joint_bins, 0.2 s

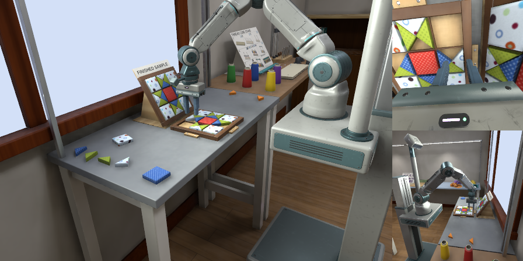R joints 9 44 45 105 -40 49 -37, 518 203 888, -1 0 -100, 100 5 -1, 35. Torso joints 516. Base. Camera -170 1061 1300, 56 -72 -41, -80 -60 -4

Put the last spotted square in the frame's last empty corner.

134 119 137 125 137 140 122 81 128 128 128 128
